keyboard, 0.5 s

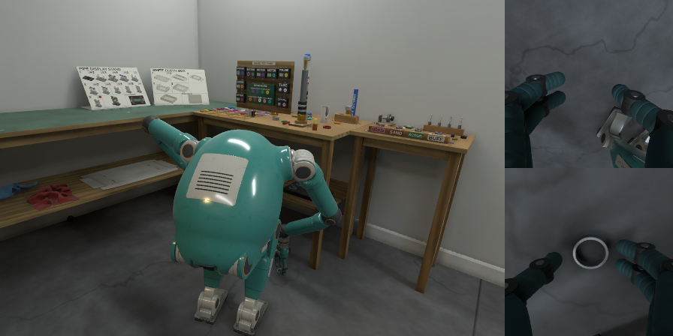R 193 1046 1371, 0 100 -1, -26 1 97, 57, tips 0 -38 146, 12 37 147, -12 36 147. L -313 755 1471, -2 100 -4, 100 2 7, 50, tips 0 34 145, 12 -33 146, -12 -33 147. Base. Camera 1074, 1 32 95, 100 -3 0

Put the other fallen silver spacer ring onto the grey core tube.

R> f5
